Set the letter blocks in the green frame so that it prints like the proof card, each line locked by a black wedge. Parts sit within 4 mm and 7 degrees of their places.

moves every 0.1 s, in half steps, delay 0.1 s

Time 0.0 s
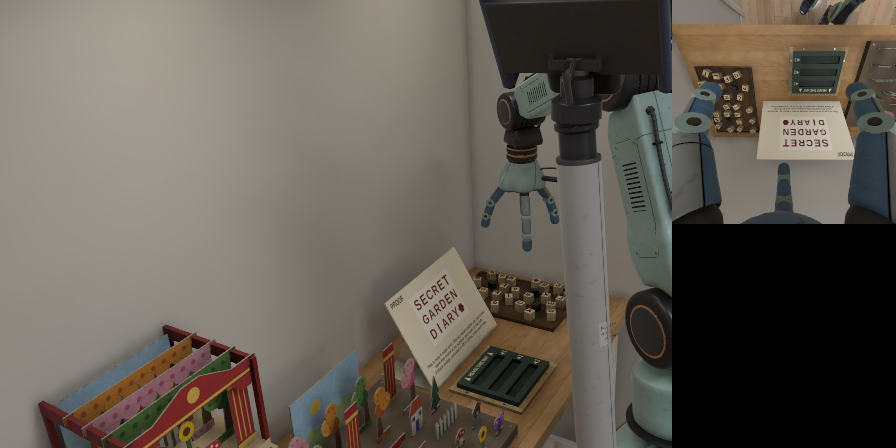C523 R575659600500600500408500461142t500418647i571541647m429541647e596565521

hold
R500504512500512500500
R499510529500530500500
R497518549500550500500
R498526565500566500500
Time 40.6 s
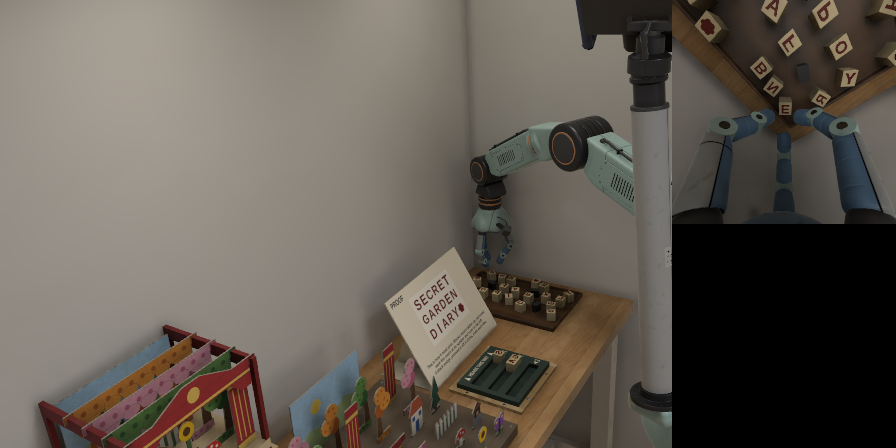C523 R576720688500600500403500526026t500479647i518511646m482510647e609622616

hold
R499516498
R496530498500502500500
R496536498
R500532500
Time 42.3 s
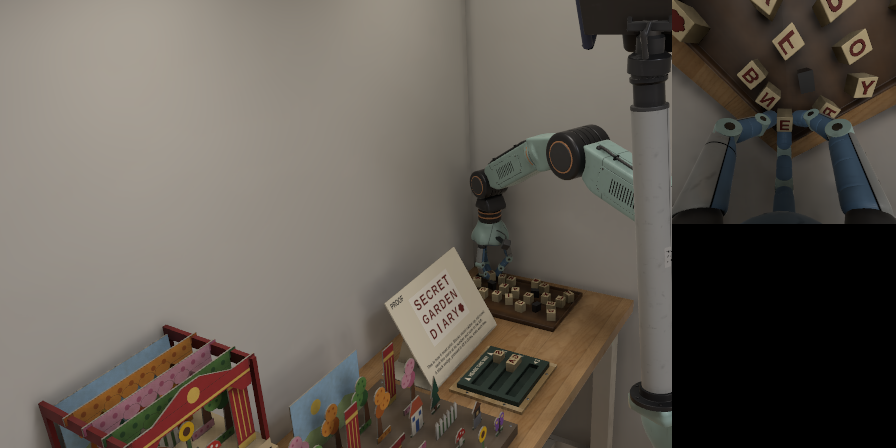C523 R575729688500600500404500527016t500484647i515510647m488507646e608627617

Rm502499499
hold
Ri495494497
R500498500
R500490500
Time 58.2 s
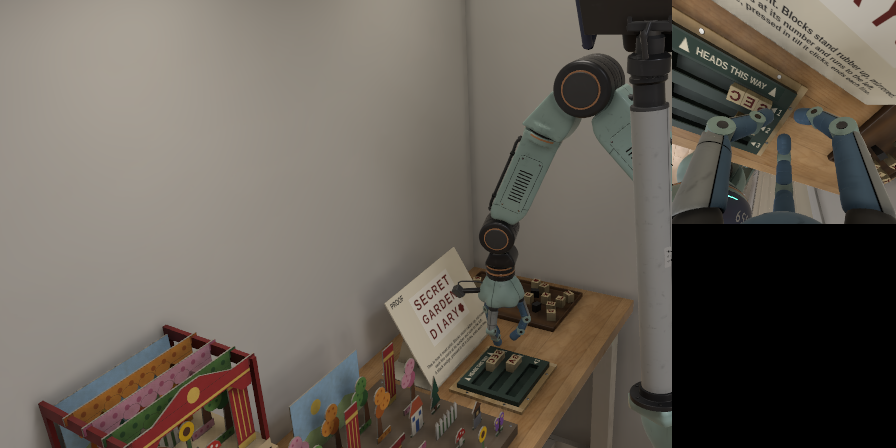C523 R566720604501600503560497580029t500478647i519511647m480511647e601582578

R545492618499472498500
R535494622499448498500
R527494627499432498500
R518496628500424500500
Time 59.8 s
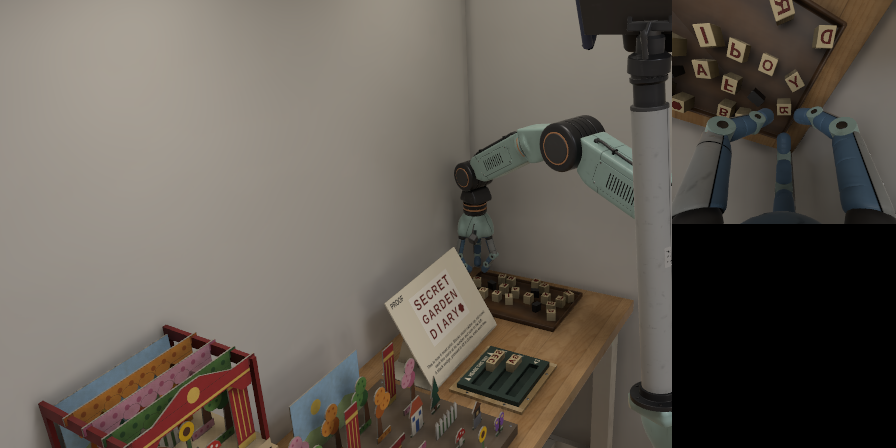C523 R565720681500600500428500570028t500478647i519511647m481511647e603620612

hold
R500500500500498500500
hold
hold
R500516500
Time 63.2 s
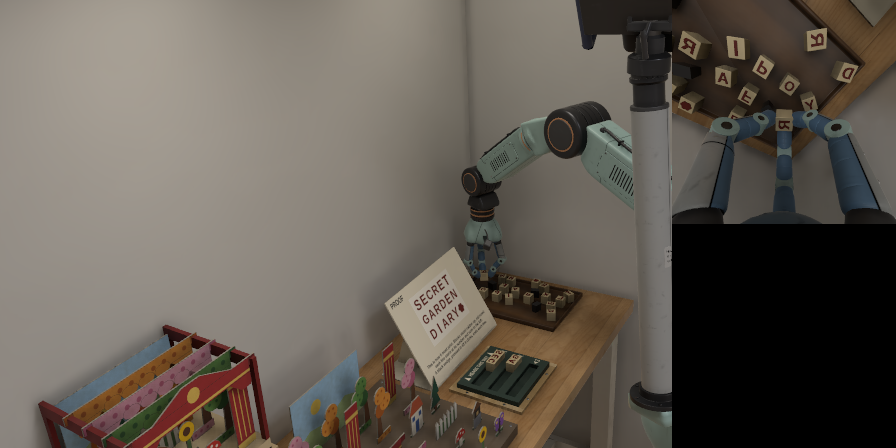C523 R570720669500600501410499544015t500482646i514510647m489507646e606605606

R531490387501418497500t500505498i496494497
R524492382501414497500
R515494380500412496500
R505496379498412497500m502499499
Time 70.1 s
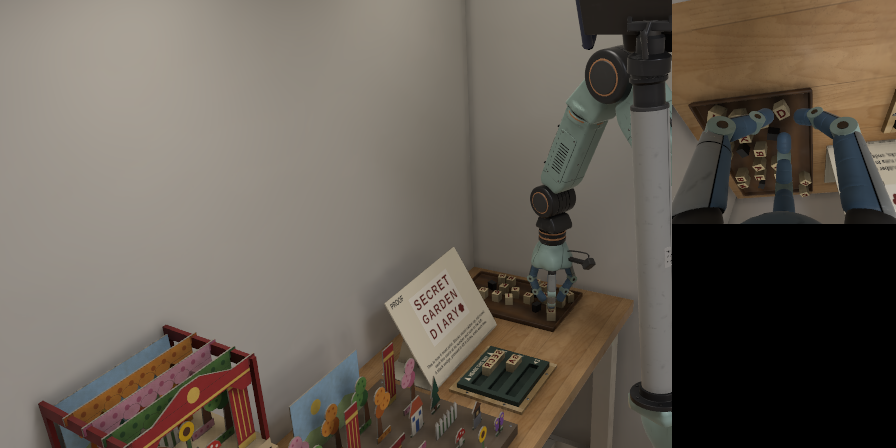C523 R599720630500600500403500474027t500478647i519511646m482511647e618582592

R500534500
R501530502500502500500
R500524500
R500518500500500500500
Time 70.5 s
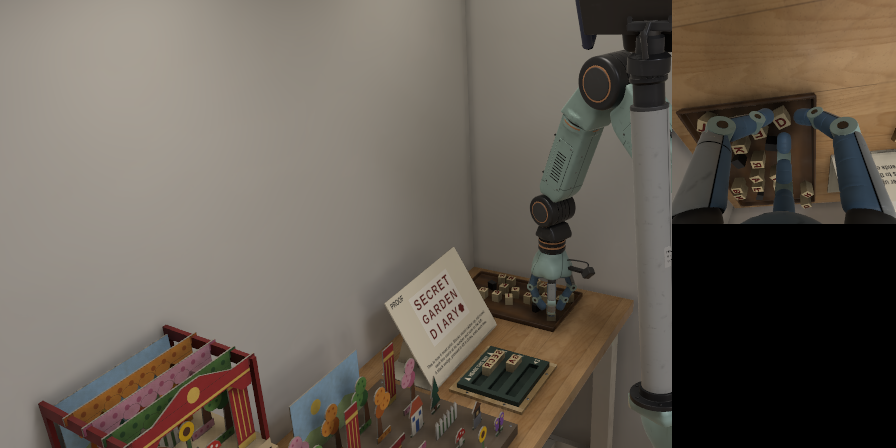C523 R599727630500600500403500475027t500478647i519511646m482511647e616587596

hold
hold
Rt500505500i497498500m504498500
hold
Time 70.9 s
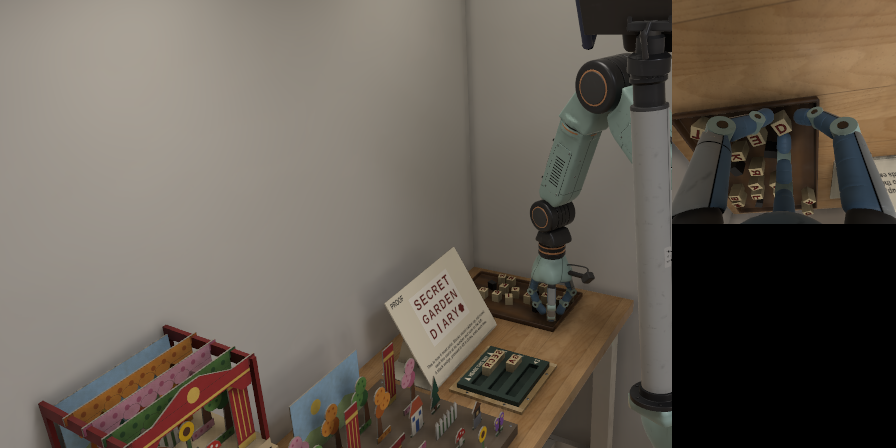C523 R599728630500600500403500475027t500478647i519511646m482511647e616587596

Rt500505500i497498500m504497500
Rt500500499i496498501m500499500
Rt500499499
Ri496498500
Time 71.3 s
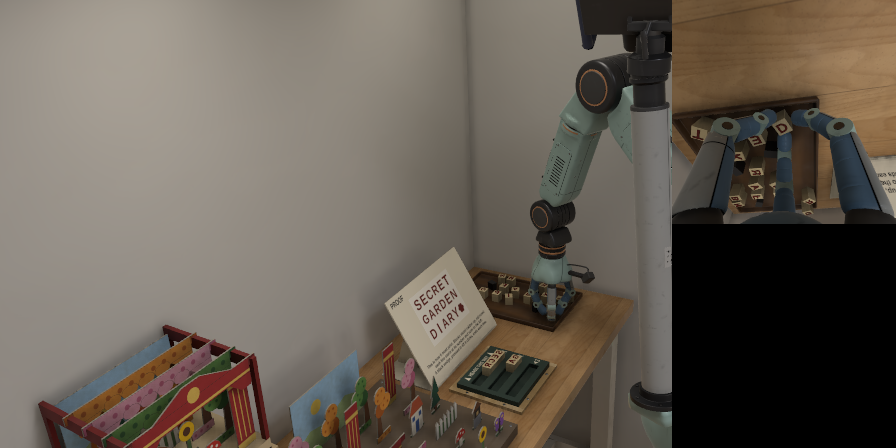C523 R599728630500600500403500475021t500481647i515509647m484510647e616587596

Ri495497499
Rt500503499i496498498m505497498
Rt500505498i495497497m507496497
Rt500504499i497498498m506497498
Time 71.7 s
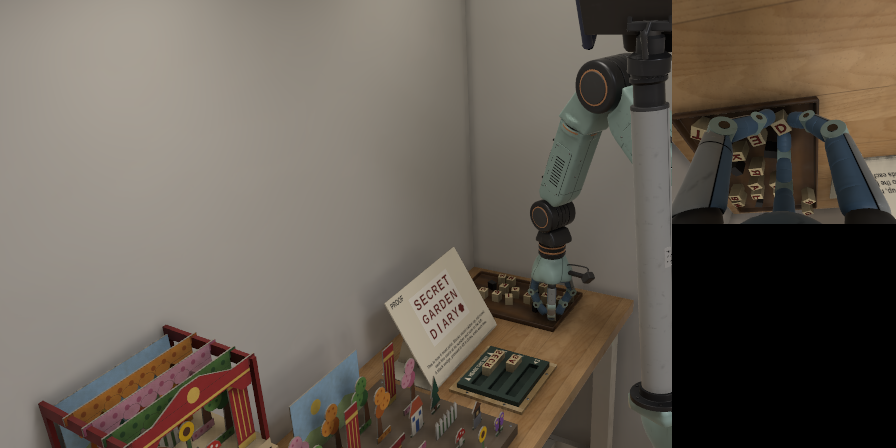C523 R599728630500600500403500475018t500480646i511506646m484509647e616587596

Rt500504499
Rm503496498
hold
Rt500504498m503495498
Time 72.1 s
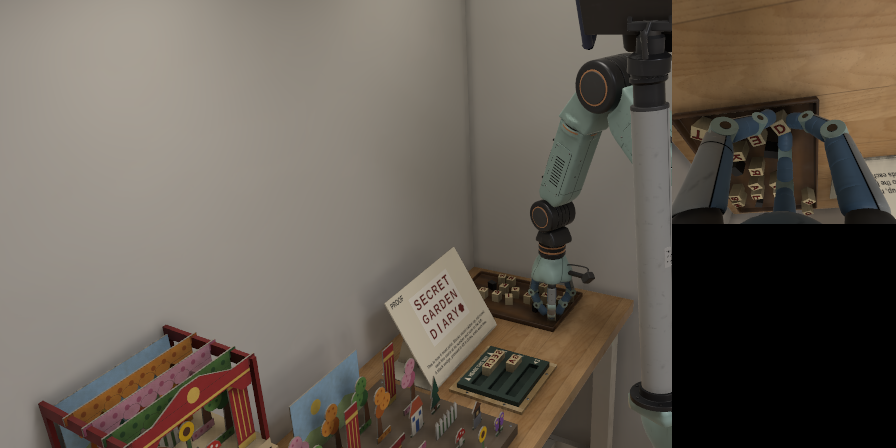C523 R599728630500600500403500475016t500481647i510506645m486510647e616587596

R500490500
R500478500
R500468500
R498462497
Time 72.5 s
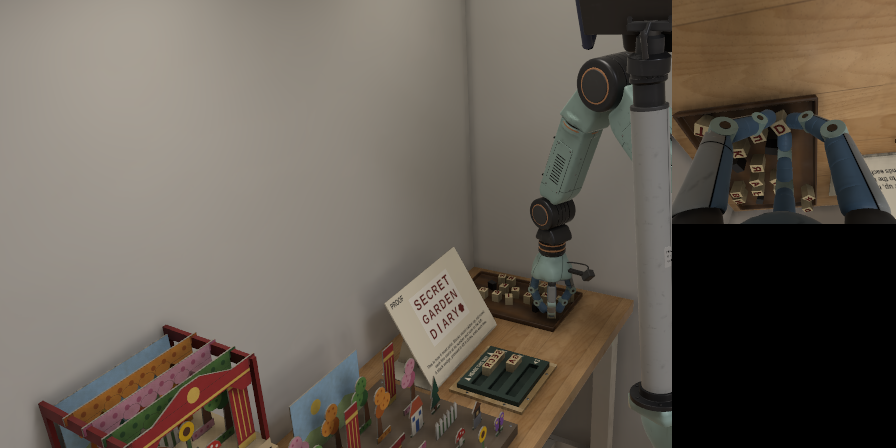C523 R599725630500600500403500475016t500481646i510506645m485509647e617584594

R491470477500504500500
R480482456500510500500
R467488431500514500500
R458488413502516499500
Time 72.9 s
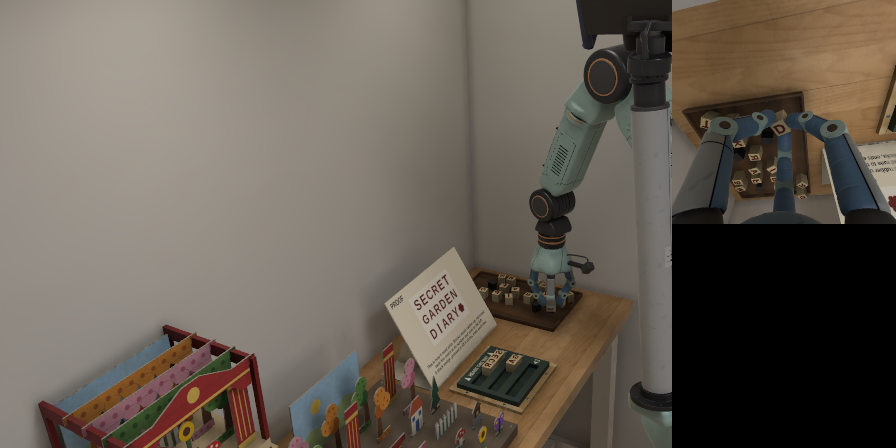C523 R596720623500600500402500479016t500481646i510506645m485509647e616579587

R453490402502520499500
R449494395500522500500
R448500393499522498500t500505498i499499499m503494497
R450506397500520500500
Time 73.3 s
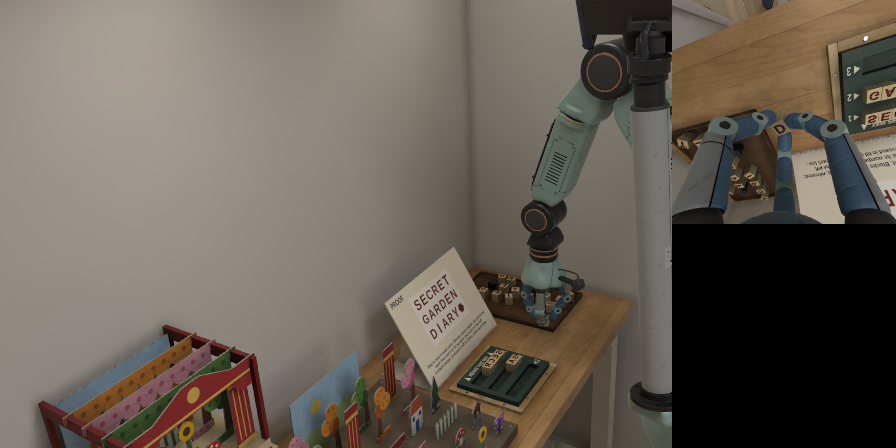C523 R585718602501600502400501494016t500481646i510506645m485509647e610576576

R455510403500518500500
R461512414500518500500
R470512436498514501500
R482508459498508501500
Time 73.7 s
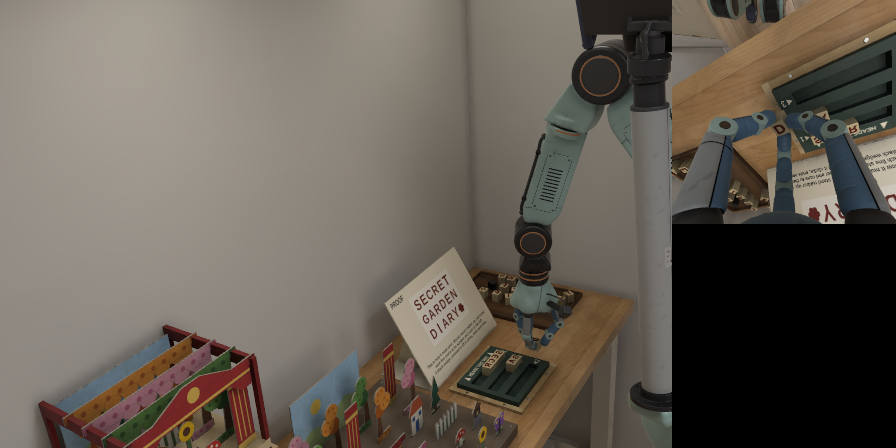C523 R576720583502600503400502507016t500481646i510505645m485509646e603576569

R490504480
R496502493
R499502498
hold
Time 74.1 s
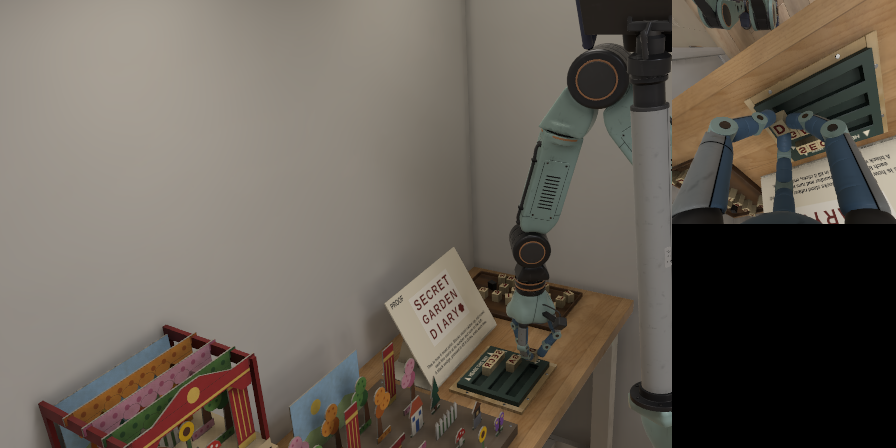C523 R574721579502600502400502510016t500481646i510505645m485509646e601576567

hold
hold
hold
R500508500502498499500
R499516498503496498500
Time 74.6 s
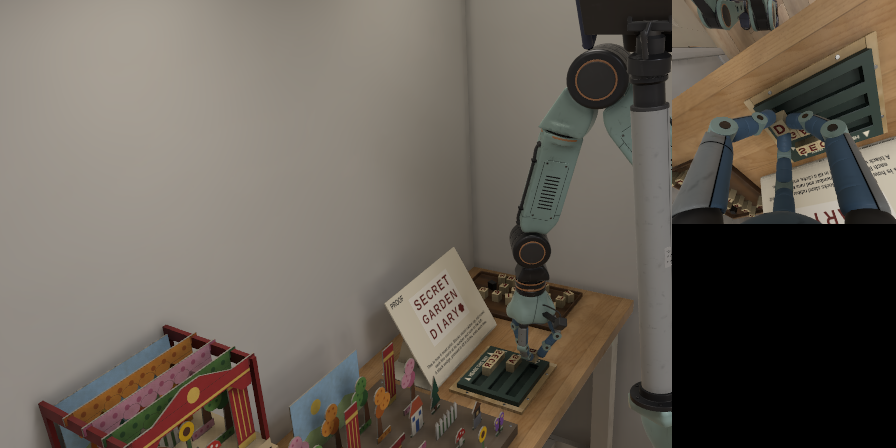C523 R574721579502600502400502510016t500481646i510505645m485509646e601577568

R499518498
R500516500
R501512502i497499499m503495498
R500510500t500500501i498499499m503501499
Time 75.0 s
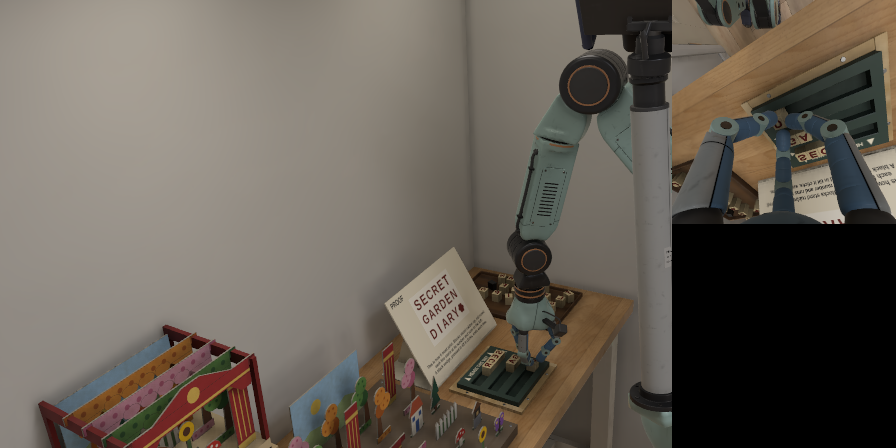C523 R574725578503600504400503508010t500485645i509505645m487505644e598579569

R500510500t500500502i500500502m501502503
R502514499t500496502m500503503
R503514501499500498500
R504516502m499503504
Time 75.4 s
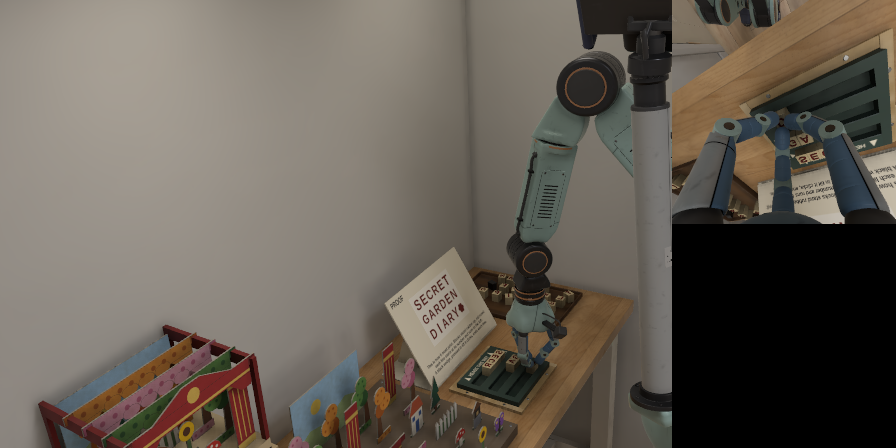C523 R574725579502600504400502508008t500484646i508504645m490503643e597579569

hold
Rm499503504
Rm499503504
R504518500
Rm499502503
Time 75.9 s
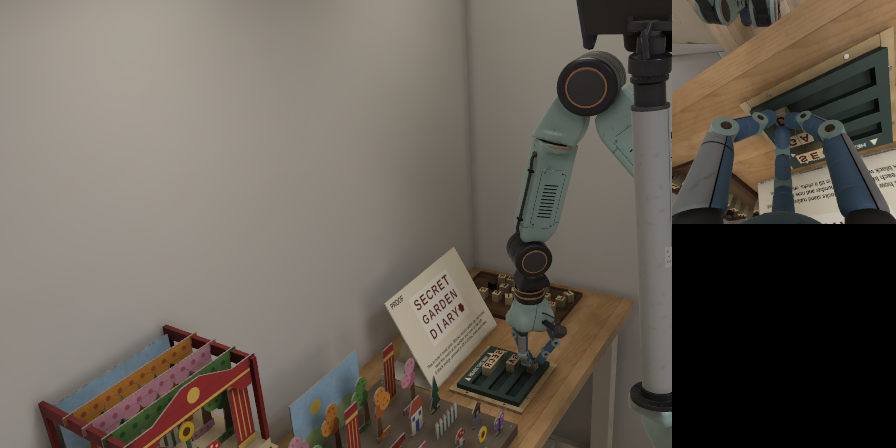C523 R574725579502600504400502508009t500481647i509504646m492503643e598579569

Rt500503499i497500499m499503502
R504516500t500505498i495499498m500502501
R504508500t500502499i499501499m498503502
R504498500t500497500i506505501m493506503
R503484501t500493501i511507501m489508504
R502470499m488507503
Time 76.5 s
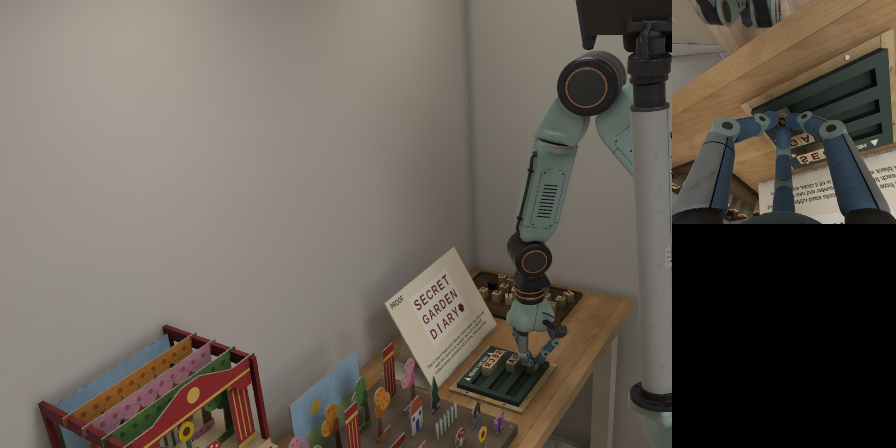C523 R575724579503600504400503508013t500482646i511506645m489506644e599578569

R502466499
R499472498m497502500
R500486500
hold
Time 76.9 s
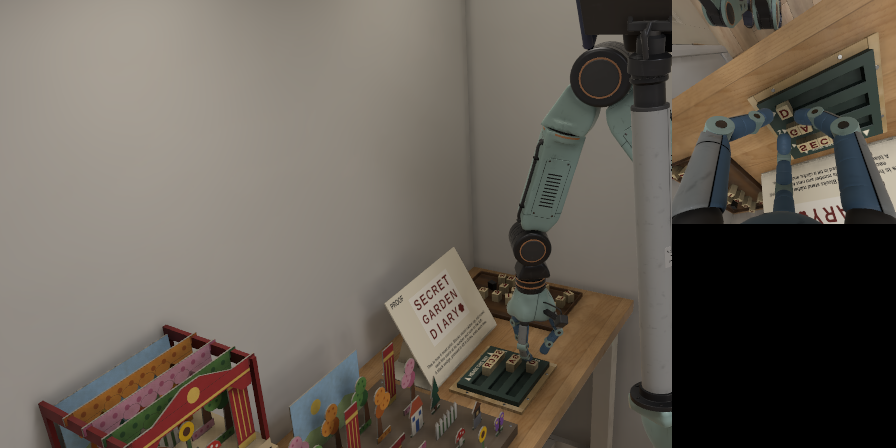C523 R575718579503600504400503508030t500477646i519511646m480512646e603575566

R500500500
hold
hold
hold
R509498523500508500500t500502499i498499499m502499499
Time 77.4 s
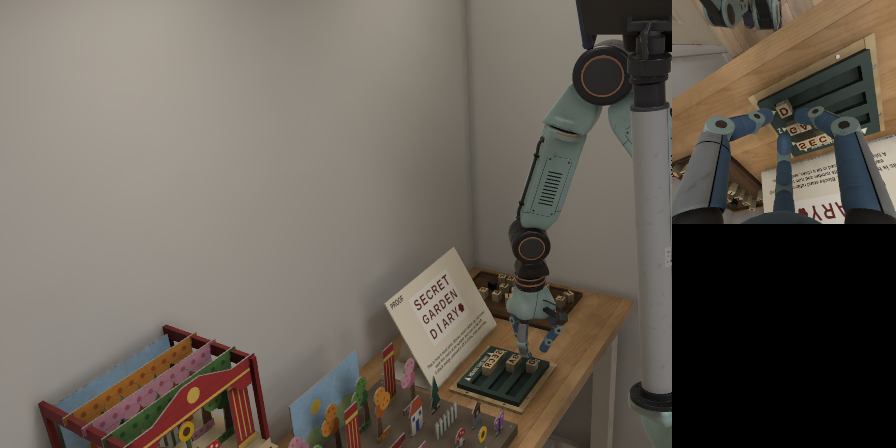C523 R575718579503600504400503508030t500477646i520511646m480512646e603575566

R519496547501516502500t500504498i495497498m505497498
R531494570499526503500t500501500i498499500m501499500
R539494586499532503500t500503500i497498499m503498499
R543494596498536501500t500502500i498499499
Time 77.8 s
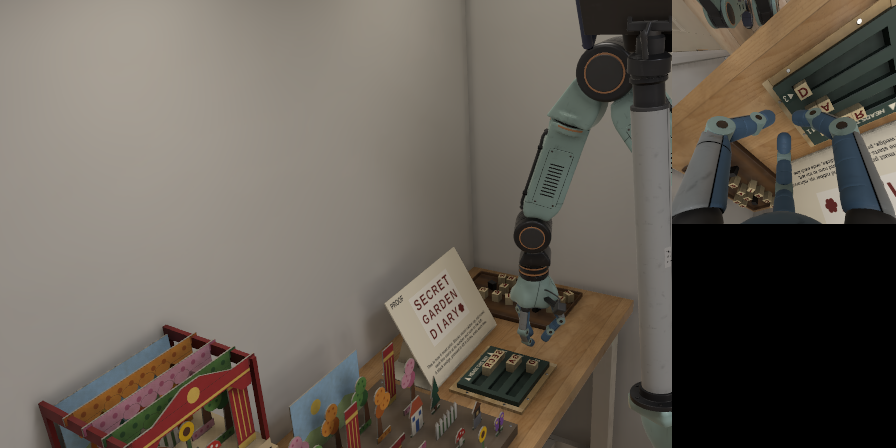C523 R581717593502600503403501526024t500480646i517510645m483510645e609574572

R544496602498538501500t500498501i502501501m498501501
R545500604501538502500t500497501
R546504605501538502500
R544506605501540502500i502501501
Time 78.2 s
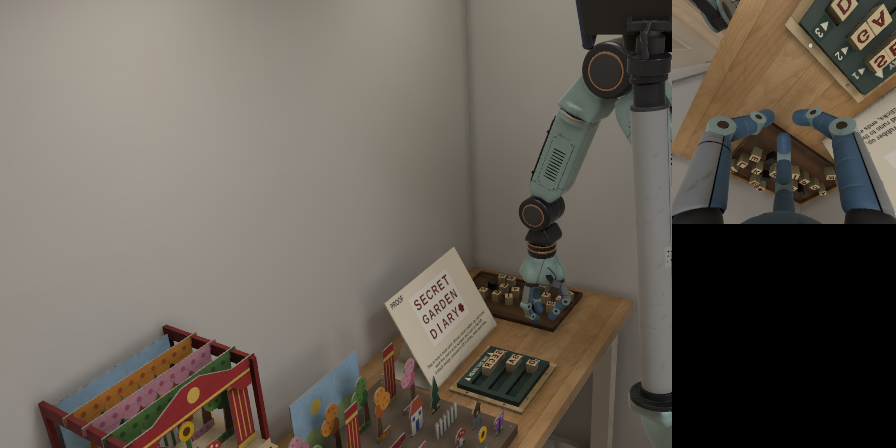C523 R590717615501600501414500552027t500478646i518510646m481511646e615577582

R544510602500540500500
R542510594500534500500
R535512584500530500500
R526508561500524500500
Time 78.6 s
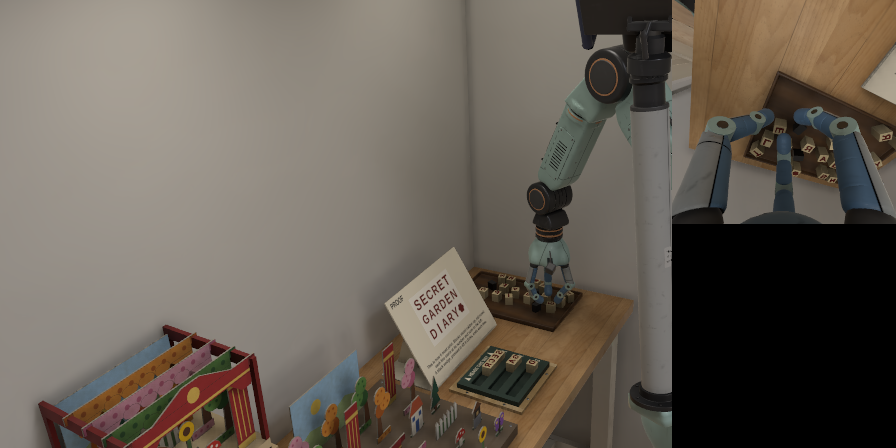C523 R599719635500600499431501572028t500478646i519511647m481511646e619583593

R516506537500514500500
R507502519503506501500
R504502507
hold
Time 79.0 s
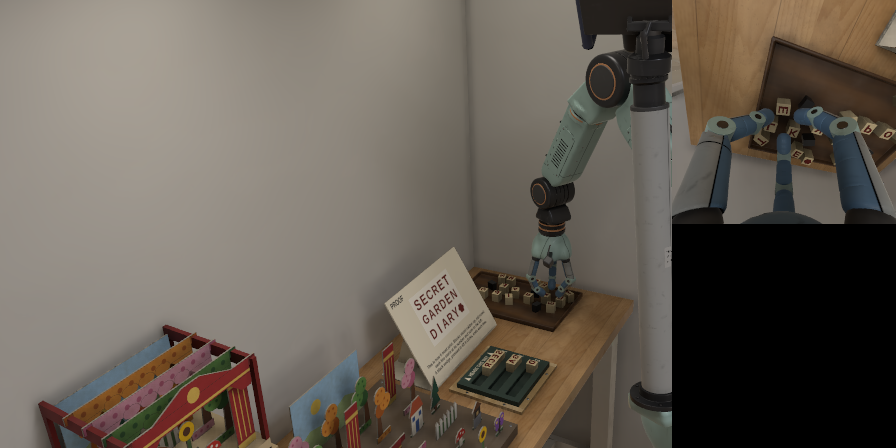C523 R602720641500600500436500577028t500478646i519511647m481511646e621585596

hold
hold
R500500500500502500500
hold
hold
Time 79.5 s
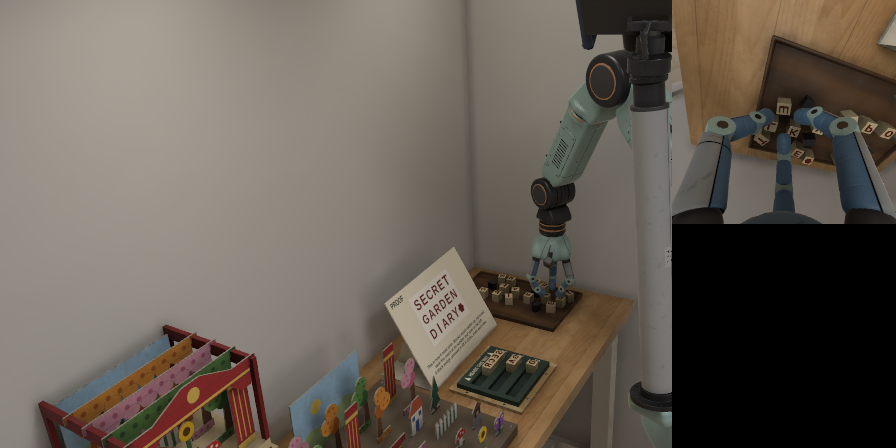C523 R602720641500600500437500577028t500478646i519511647m481511646e621585596

R500516500500504500500
R499530498500508500500
R500534500500508500500
R500530500
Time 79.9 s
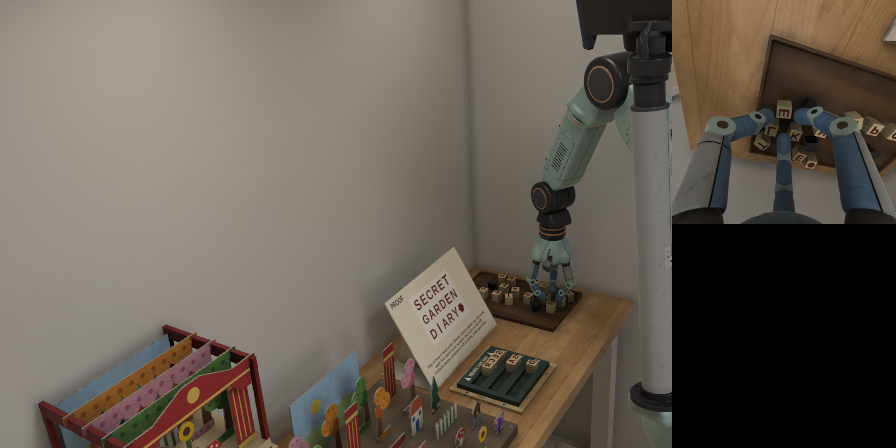C523 R602724640500600500440500580028t500478646i519511647m481511646e619588598

R500526500500500500500
R500516500
R500508500
hold
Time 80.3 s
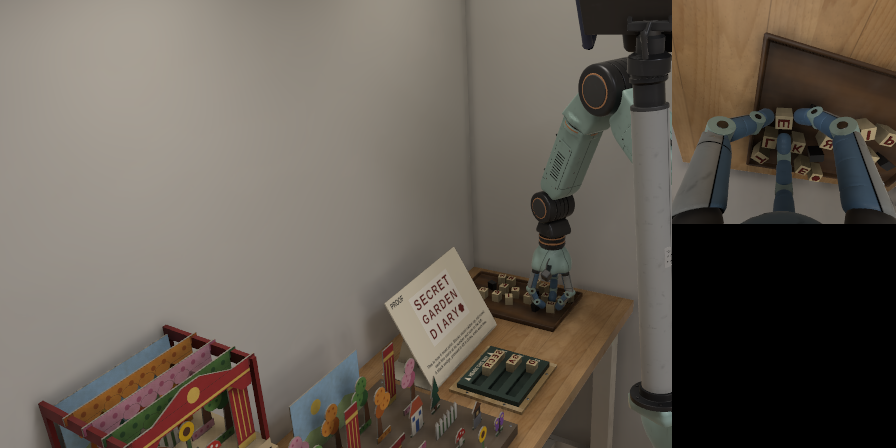C523 R602728640500600500440500580028t500478646i519511647m481511646e619590600

hold
Rt500505500i496497500m504498500
hold
Rt500505500i495497500
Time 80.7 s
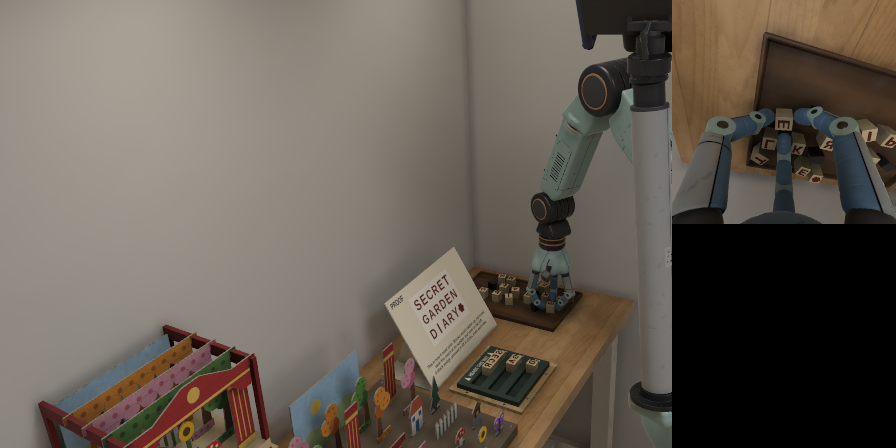C523 R602728640500600500440500580024t500480647i518510647m482510646e619590600

Rt500499500i500500499m504498501
Ri500500499m504498500
Rm504497500
Rm505497500
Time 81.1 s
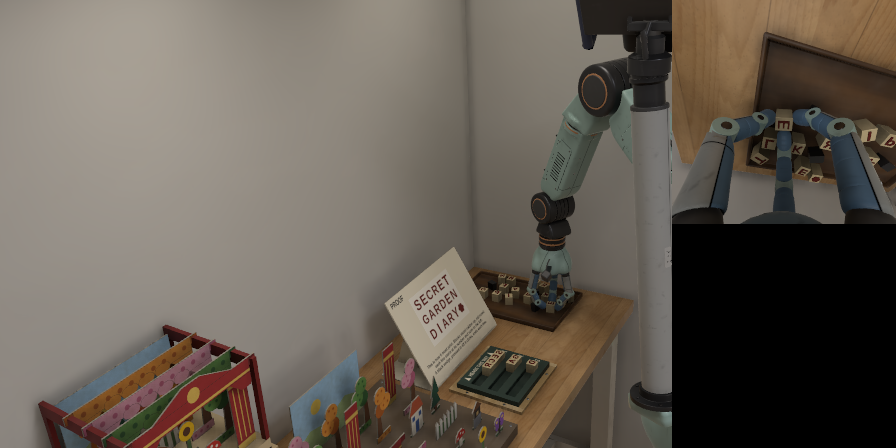C523 R602728640500600500440500580021t500480647i517510647m487508647e619590600

Rt500503499i497498499m502499499
Rt500506498i494496497m505497497
Rt500504498i496497498m502499497
Rt500504499i496497499m502498499
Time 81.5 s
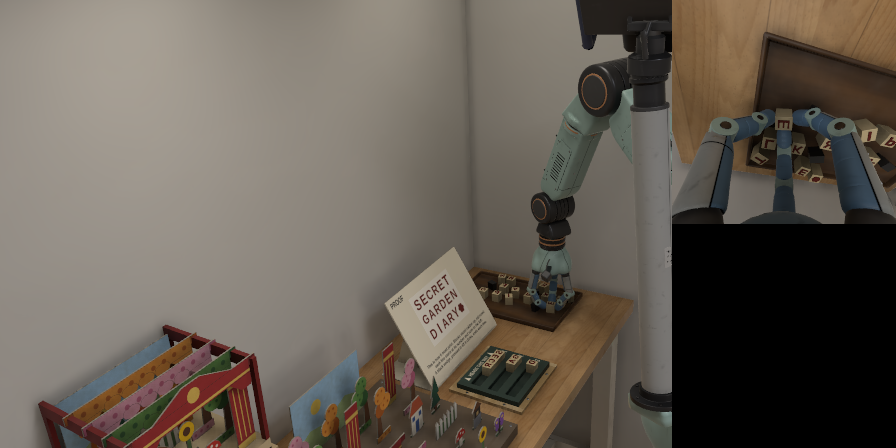C523 R602728640500600500440500580017t500481647i516510646m490506646e619590600

Ri497497499
Rt500504499
hold
hold
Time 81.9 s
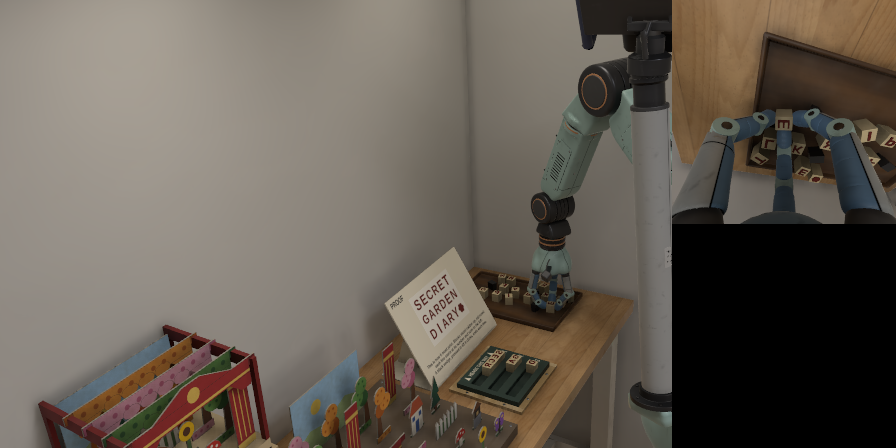C523 R602728640500600500440500580017t500481647i515510646m490506646e619590600

R500490500
R500480500
R500468500
R498462497500496500500t500505498i496496498
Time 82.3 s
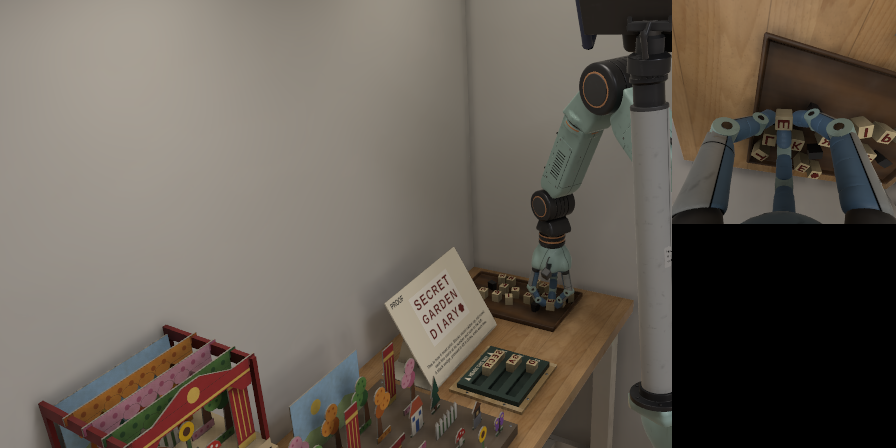C523 R602725640500600500440500580016t500481647i515510646m490506646e620588598

R487472482500478500500m502499498
R472486466499456498500t500504498i497496498m501500499
R456492447501434497500
R445492433502416499500
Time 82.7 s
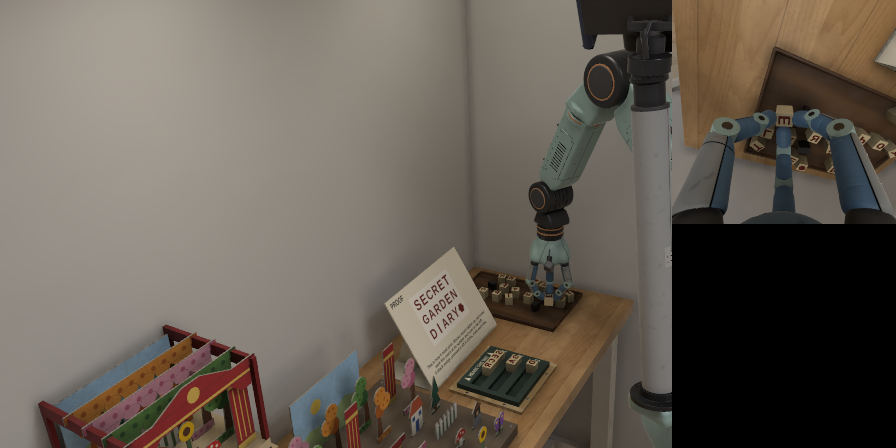C523 R598720636501600500424500565014t500482646i515511646m492504644e617584593

R438490426502404499500
R437492421501400497500
R435494421499396498500
R435496421498398497500i497494498m501500500
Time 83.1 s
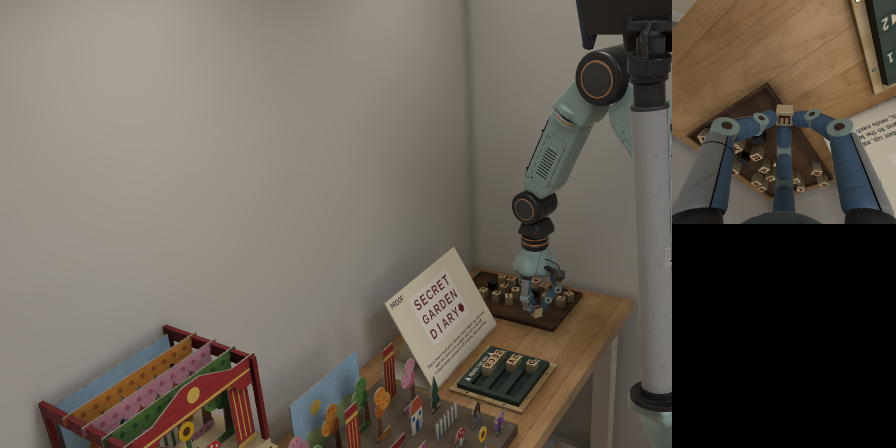C523 R584718619501600502400502498014t500482646i515511646m492505644e610580584

R433496419498398497500i496494497m501499499
R436498420498398497500
R435502421498396497500t500504498
R435506421498398497500i497494498
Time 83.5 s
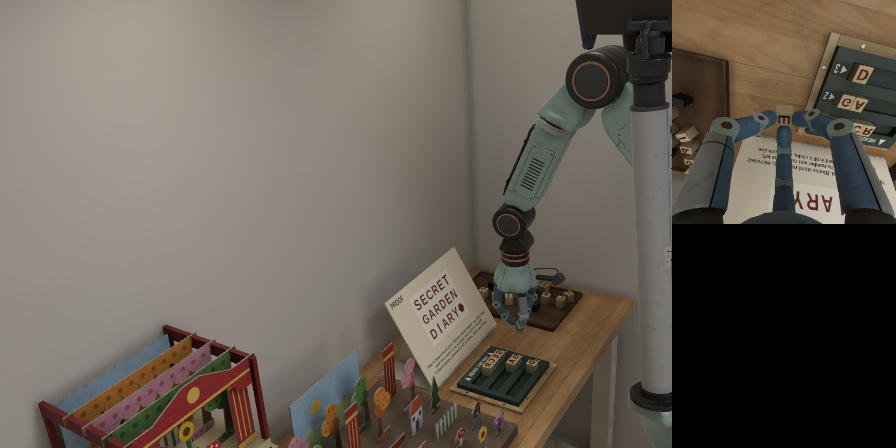C523 R570718602503600503431504428014t500482646i515510646m493504644e602579575

R435506421498398497500
R437508421498400497500
R440508426498406497500
R447508437498418497500
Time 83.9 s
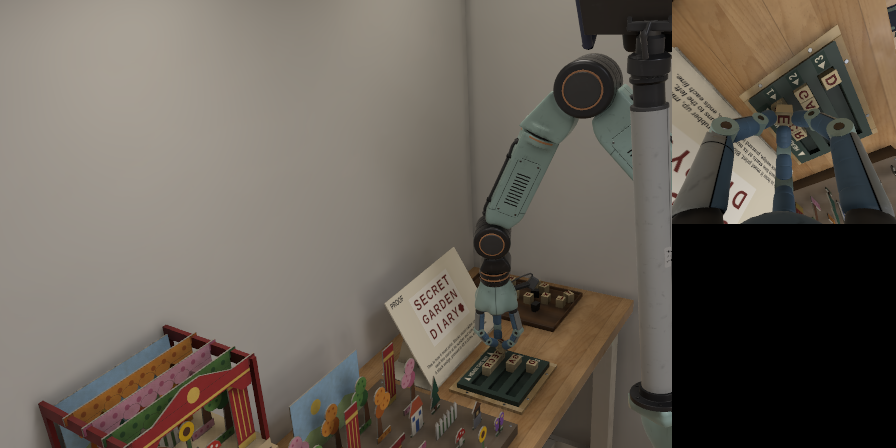C523 R556719585504600504499504400014t500482646i515510646m493504644e593582567

R462508453499438498500
R474504469497460499500
R488502484497480499500
Rt500504499i498496499m499501501
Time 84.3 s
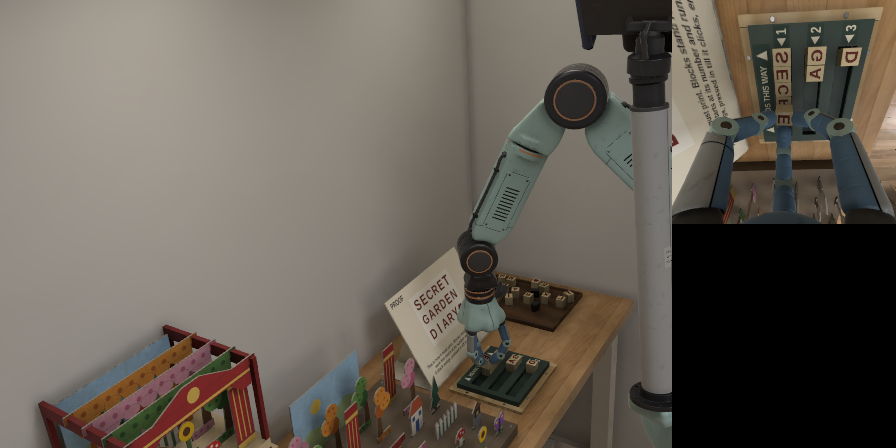C523 R548721576504600505539503408014t500482646i515510646m493504644e589583563

R499500498
hold
hold
hold
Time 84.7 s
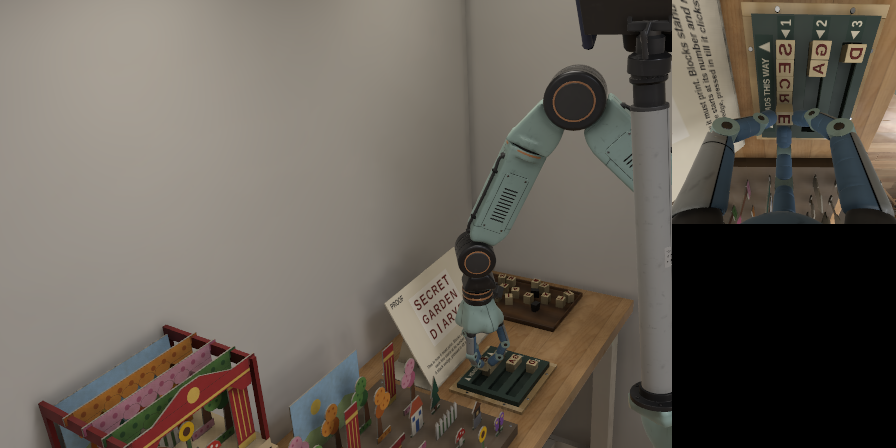C523 R548721576504600505540503408015t500482647i516510647m492505644e589583563

hold
R499496498499500506500
R497494495496502509500
R499502494
R499512498
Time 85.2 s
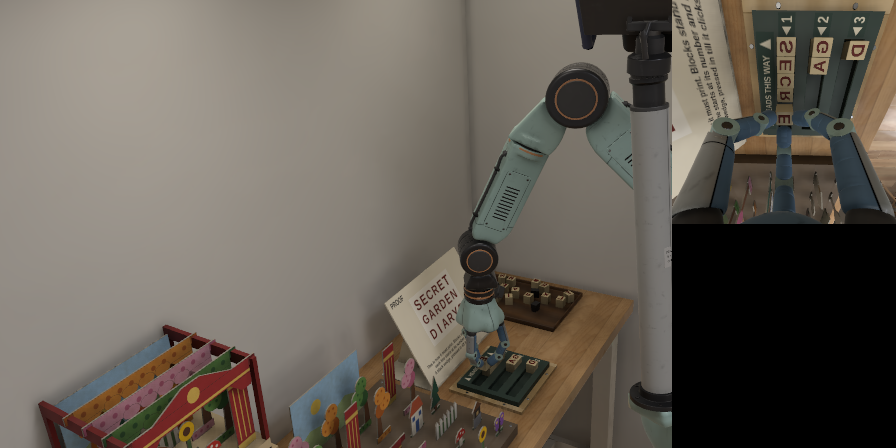C523 R548720575500600503539503408015t500482647i516510647m492505644e590582563

R500516500
R500514500
R500512500
R500510500
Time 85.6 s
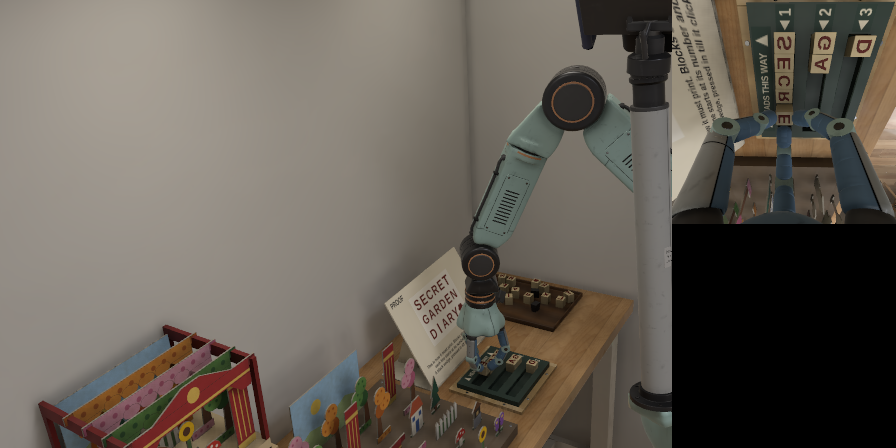C523 R548723575500600503539503408015t500482647i516510647m492505644e588584564

R501510502
R501510502
R502510503
R503506505
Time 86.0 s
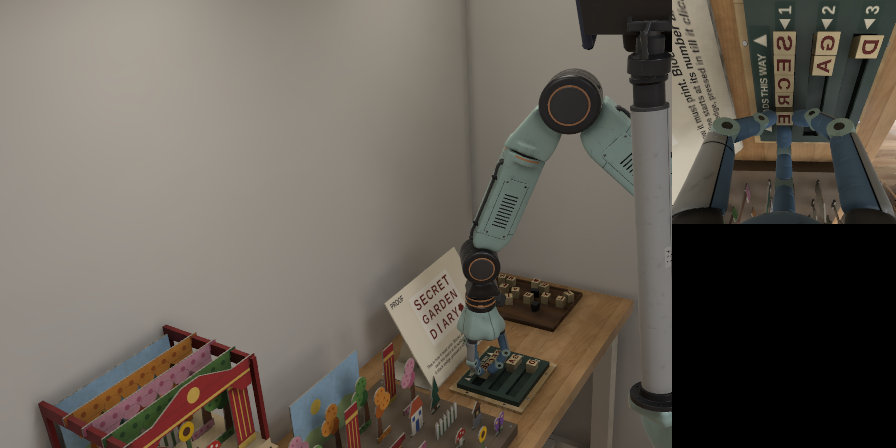C523 R548725575500600503539503408015t500482647i516510647m492505644e587586565

R503504505
hold
R500500500
hold
